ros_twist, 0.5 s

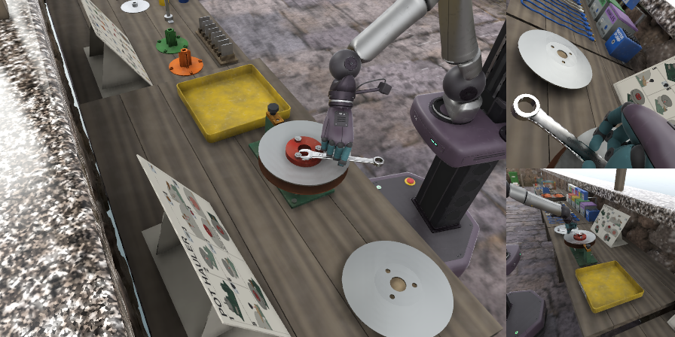R 529 196 917, 2 6 -100, 34 94 7, 5, tips 18 32 106, 18 60 108, 7 45 63, -10 43 56, -22 42 51. Base. Camera 917 863 1674, -16 -66 -73, -97 22 1

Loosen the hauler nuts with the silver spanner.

twist: {linear: {x: 0.029, y: 0.018, z: 0.051}, angular: {x: 0.03, y: -0.01, z: -0.54}}
gripper: {position: 0.000}
thumb: {thumb_x: 0.001, thumb_y: 0.004, thumb_z: 0.000}
index: {index_x: 0.001, index_y: -0.004, index_z: 0.000}
middle: {middle_x: 0.000, middle_y: -0.002, middle_z: 0.004}
ring: {ring_x: 0.000, ring_y: -0.002, ring_z: 0.002}
little: {little_x: 0.002, little_y: -0.002, little_z: 0.002}
cmd_vel: {linear: {x: 0.000, y: 0.000}, angular: {z: 0.000}}
